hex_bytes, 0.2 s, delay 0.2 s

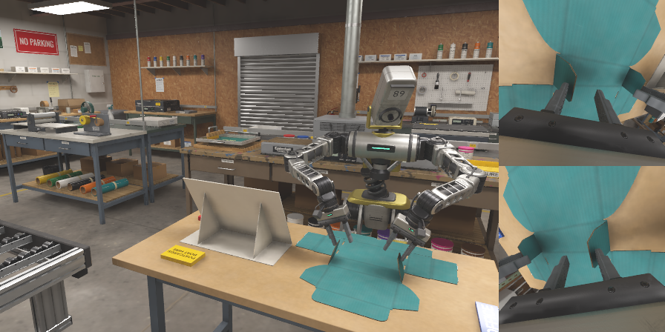R 334 552 1158, 35 91 -20, -80 40 45, 50. L 489 552 1071, -35 91 20, -80 -40 45, 50. Base. Camera 638, 0 23 97, 100 0 0

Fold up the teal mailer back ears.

7FB7E48F48008008008BA80581F8F98008008008BD800800800
